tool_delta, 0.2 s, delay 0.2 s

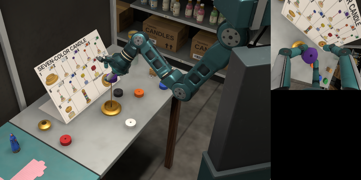R -102 888 1178, -43 78 46, 42 -27 87, 53, tips 0 -35 153, 28 16 152, -32 18 153. Base. Camera 1114, 1 64 77, 100 -1 0

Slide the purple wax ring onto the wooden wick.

R498497509499500500496t500503499i500500500m503499499 B500500500
